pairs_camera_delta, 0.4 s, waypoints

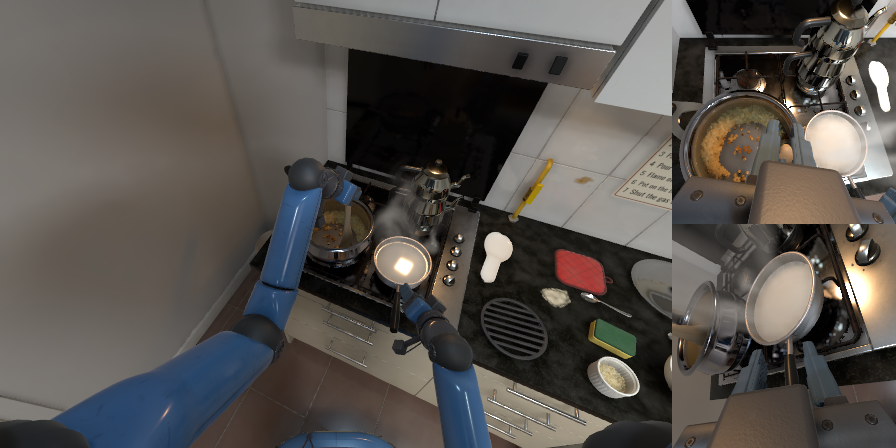R 197 185 773, -8 -26 96, 76 61 22, 42. L 45 -82 781, 45 4 89, 77 49 -41, 14. Base. Head 0 50. Camera 911, 0 -64 -77

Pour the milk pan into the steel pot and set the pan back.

R: position x=+0 y=+0 z=+0 | L: position x=+29 y=-32 z=+27 rotation rx=-0.6 ry=-0.2 rz=+0.4 grip=-13 | base forward=+0 left=+0 turn_left=+0.0 | head pan=+0.2 tilt=-0.1
